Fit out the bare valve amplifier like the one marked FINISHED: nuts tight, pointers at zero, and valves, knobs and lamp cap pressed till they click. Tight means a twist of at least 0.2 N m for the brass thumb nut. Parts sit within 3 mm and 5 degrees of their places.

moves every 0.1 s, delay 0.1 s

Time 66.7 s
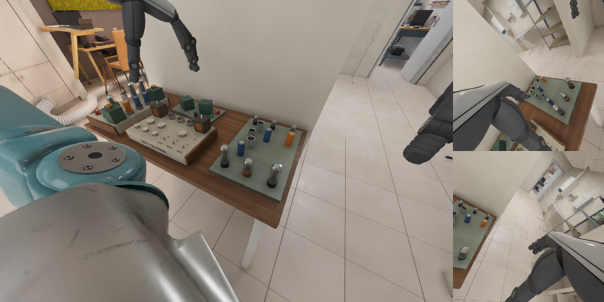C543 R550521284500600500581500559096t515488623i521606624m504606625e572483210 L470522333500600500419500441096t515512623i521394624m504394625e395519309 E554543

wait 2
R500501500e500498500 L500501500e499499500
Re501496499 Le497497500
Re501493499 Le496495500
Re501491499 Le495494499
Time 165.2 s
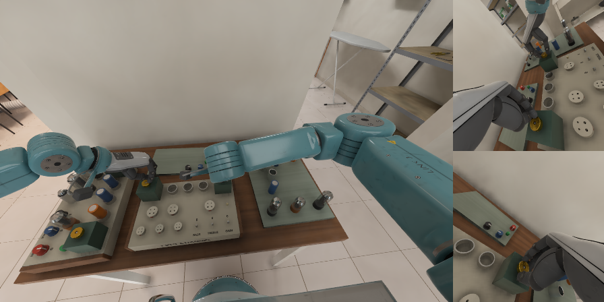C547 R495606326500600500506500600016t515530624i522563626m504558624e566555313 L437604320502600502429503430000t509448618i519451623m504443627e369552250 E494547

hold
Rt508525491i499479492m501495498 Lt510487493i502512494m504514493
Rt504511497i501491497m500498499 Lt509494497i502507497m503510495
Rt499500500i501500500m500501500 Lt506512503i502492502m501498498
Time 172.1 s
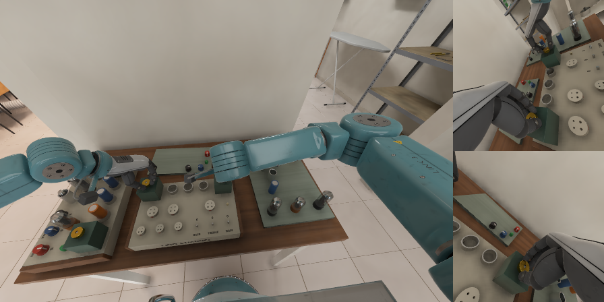C547 R496606325500600500498500600015t513532624i520565625m504559624e569554312 L436606318500600500436500423013t520469624i523443624m504438626e370558248 E494547

Ri500477491m501499499 Lt492474489i498514494m501514493
hold
Rm500501500 Li498511495
hold
R499500501500500500500
L496500503
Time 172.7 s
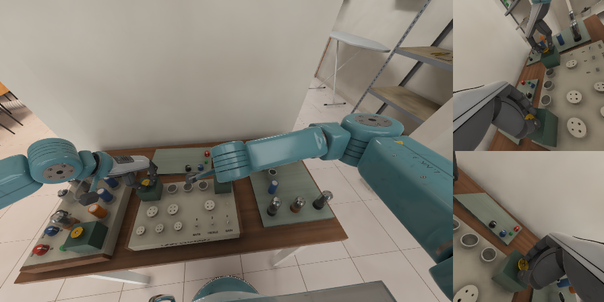C547 R496606325500600500496500600014t515533624i520566625m504558623e569554312 L436606318500600499437500422011t517468624i521446624m504438625e369558248 E494547

Rt509526489m501497498
hold
R499500501500500500500
hold
hold
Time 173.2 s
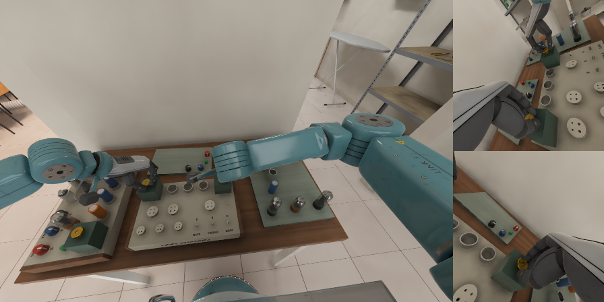C547 R497606325501600500496500600012t518533624i520565625m505555621e570554312 L436606318501600499437500422012t517468624i521446624m505438626e370558248 E494547

Lt493474489i499510496m501515493
R499500501t506526489
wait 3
Rt505524490i500478492
Rt502512496i500489497
Rt500499500i500501500
Rm500501500
Rt500499500i500501500m500502500
Rt501499500i500502500m500503501
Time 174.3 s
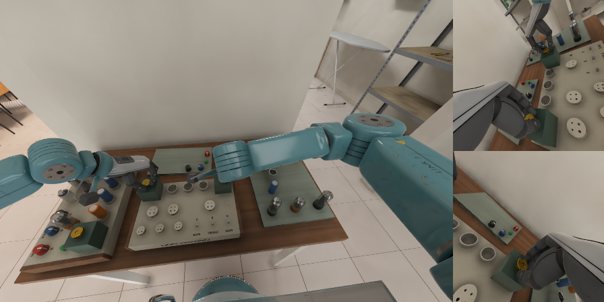C547 R497606325501600500496500600015t517531624i520567626m505555621e570554312 L437606318501600499437500422012t516468624i521445624m505438626e370558248 E494547

Rt501497500i500503500m500504501
Rt500491500i500507500m500511502
Rt499490500i501505500m500512502
Rt498494500i501502499m499511502
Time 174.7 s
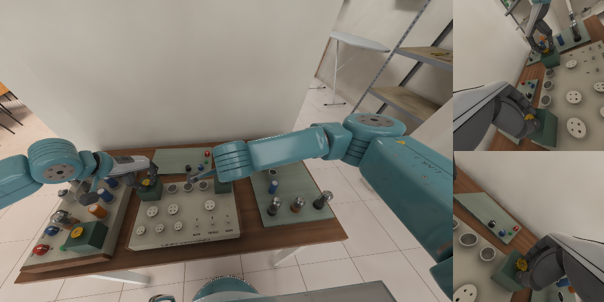C547 R497606325501600500496500600023t517527624i520571626m505560623e570554312 L437606318501600499437500422012t516468624i521445624m505438626e370558248 E494547

Ri501499500
R498501500500486500500 Lt492474489i500509496m500516492
R495500500499464501500m500502501
R495500501499449501500e540487492
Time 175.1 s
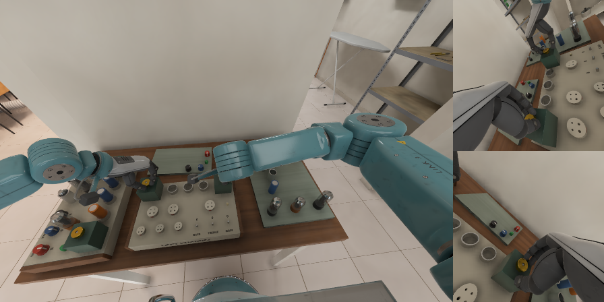C547 R497606325501600500489500599035t516521624i521573625m504571625e572554312 L437606318501600499437500422012t516468624i521445624m506438626e370558248 E494547

R497500501500445501500e538483491 L496500503
R499499501501459501500
R500499501500480501500 Li499508497
R499500501
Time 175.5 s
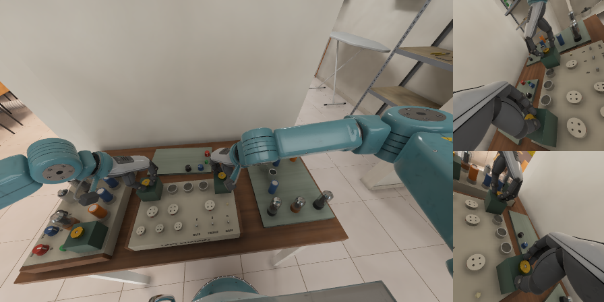C547 R496606325500600500429500570036t516521624i521572626m504572625e586548309 L436606317501600499437500422012t516468624i522446624m506438625e370558248 E494547

hold
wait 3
R499501501
hold
hold
